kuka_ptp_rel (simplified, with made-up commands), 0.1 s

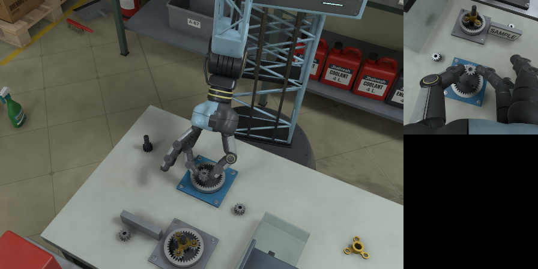R joints 9 47 -4 136 -10 -45 90, 647 -103 75, 66 -5 -75, -2 -100 5, 21, tips 0 -24 176, 30 94 176, 0 20 178, -30 94 177. Torso joints 695. Camera 1208 16 903, -62 -14 -77, -23 97 0

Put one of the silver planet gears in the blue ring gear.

PTP_REL {A1 -0.46, A2 0.79, A3 -0.12, A4 -0.26, A5 0.99, A6 -0.49, A7 -0.36}
GRIP(6.0)
